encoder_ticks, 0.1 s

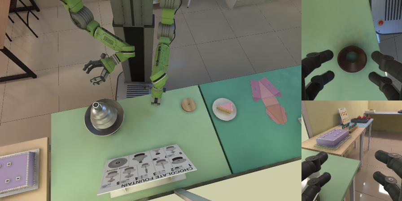R joints -59 -59 68 71 47 146 -43, 330 -220 1009, 56 -81 -17, -82 -57 0, 70, tips 19 -43 146, 18 43 147, -18 42 146, -18 -43 147. L joints -8 -32 47 80 39 -117 41, 374 158 831, 0 0 -100, -99 11 0, 56, tips 19 37 147, 18 -36 146, -18 -36 147, -18 36 146. Torso joints 802. Base. Camera 829 100 1820, -40 2 -92, -1 100 3
1375,1373,2823,2858,2580,3706,1556,70,19,-43,146,18,43,147,-18,42,146,-18,-43,147,1962,1688,2577,2959,2494,720,2509,56,19,37,147,18,-36,146,-18,-36,147,-18,36,146,802,0,0,2048

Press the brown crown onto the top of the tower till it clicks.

1375,1373,2823,2858,2580,3706,1556,70,19,-43,146,18,43,147,-18,43,146,-18,-43,147,1963,1713,2529,2932,2455,795,2469,42,19,27,147,18,-27,146,-18,-27,147,-18,27,146,802,0,0,2048
